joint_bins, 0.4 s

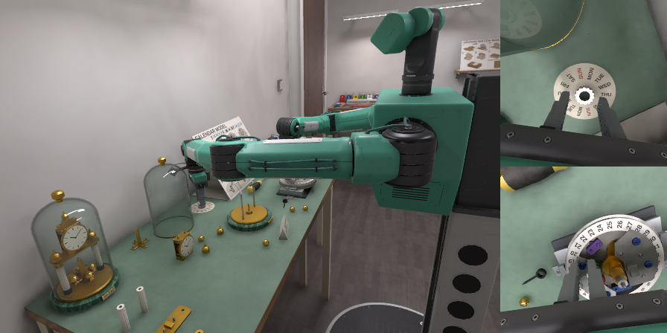R joints 71 41 -74 121 -101 100 -93, 475 -145 921, 0 1 -100, -17 -99 -1, 12. L joints 89 13 -100 55 -85 81 -90, 755 97 885, 0 0 -100, 75 -66 0, 41. Torso joints 604. Base. Camera 109 936 1383, 42 -84 -34, -90 -42 -7

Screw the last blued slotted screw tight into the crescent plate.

129 122 127 123 127 129 129 26 128 129 128 129 128 128 128 95 128 128 128 128
